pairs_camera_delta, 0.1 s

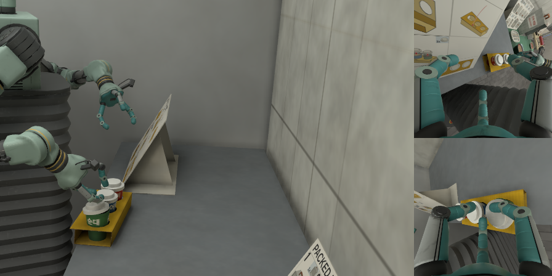R -294 144 1341, 51 53 68, -55 81 -22, 29, tips 0 -24 145, 19 11 144, -19 11 144. L -304 -70 1736, 42 77 -48, 26 -60 -75, 98, tips 0 57 147, 49 -28 147, -49 -28 147. Base. Camera 683, 6 -96 -29

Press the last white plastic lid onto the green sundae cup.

R: position x=-1 y=-2 z=-2 grip=+45 thumb thumb_x=+0 thumb_y=-23 thumb_z=+2 index index_x=+21 index_y=+12 index_z=+3 middle middle_x=-21 middle_y=+12 middle_z=+3 | L: position x=+0 y=+0 z=+0 rotation rx=+0.0 ry=+0.0 rz=-0.1 grip=+1 thumb thumb_x=+0 thumb_y=+0 thumb_z=+0 index index_x=+0 index_y=+0 index_z=+0 middle middle_x=+0 middle_y=+0 middle_z=+0 | base forward=+0 left=+0 turn_left=+0.0
